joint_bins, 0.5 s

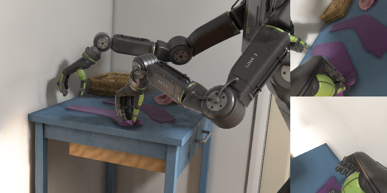R joints 53 10 -24 49 20 -61 9, 697 -194 869, -1 1 -100, 100 5 -1, 42, tips 15 19 124, 21 75 125, 4 76 125, -12 76 122, -27 78 109. L joints 31 13 -44 94 42 -69 -17, 458 -27 833, 2 -3 -100, -47 88 -3, 0, tips 16 -38 125, 22 -51 126, 5 -46 124, -12 -46 122, -27 -49 110. Torso joints 463. Base. Camera 380 1220 1174, 3 -98 -21, -100 -4 6

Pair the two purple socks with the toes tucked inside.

128 128 128 123 135 132 115 111 128 128 128 128 128 128 128 128 128 128 128 128 128 128 128 110 148 133 159 126 126 137 0 128 128 128 128 128 128 128 128 128 128 128 128 128 128 128 128 128 128 128
